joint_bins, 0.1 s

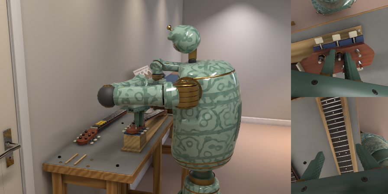R joints 112 96 -99 119 -128 118 -106, 339 -470 162, 0 0 -100, -100 1 0, 70. L joints 94 10 -89 116 123 -113 -66, 328 -14 125, 0 1 -100, 48 88 1, 20. Torso joints 327. Base. Camera -90 1447 606, 25 -94 -22, -97 -26 1

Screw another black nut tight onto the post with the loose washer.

128 128 128 128 128 128 128 161 135 127 121 127 127 138 164 47 128 128 128 128
